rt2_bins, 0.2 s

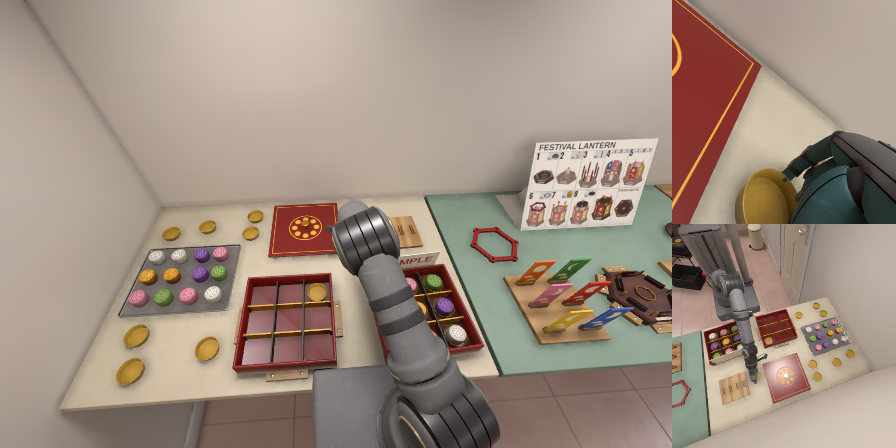R 609 35 17, 0 0 -100, 93 -36 0, 36, tips 13 6 104, 13 72 105, 5 37 62. Base. Head -5 48. Camera 19 153 732, 67 -5 -74, -8 -100 0

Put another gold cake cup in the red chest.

0 128 128 129 128 128 128 197 129 139 126 129 117 126 128 128 126 128 128 128 128 128
